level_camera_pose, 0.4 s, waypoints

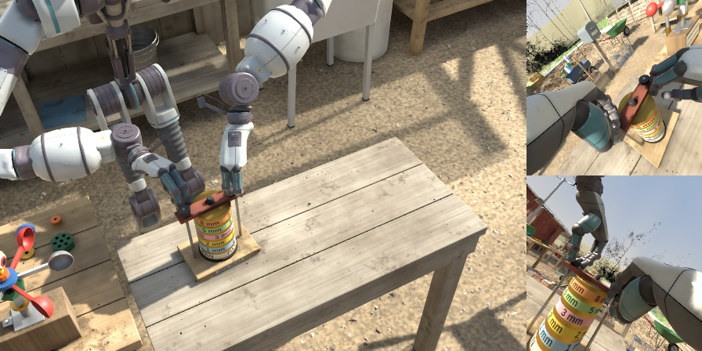R -274 1108 1007, 44 67 -60, 40 -74 -54, 11, tips 22 42 154, 33 74 155, 9 74 154. L -129 1072 1039, 0 100 -1, 2 1 100, 20, tips 28 -39 152, 33 -80 154, 8 -78 153. Base. Camera 2088, -4 71 70, 100 5 0
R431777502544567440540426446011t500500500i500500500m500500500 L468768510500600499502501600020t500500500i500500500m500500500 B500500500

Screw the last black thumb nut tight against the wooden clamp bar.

R431777502544567440539426446012 L468768510500600499522501597005t493469488i498518494m500510495 B501500500
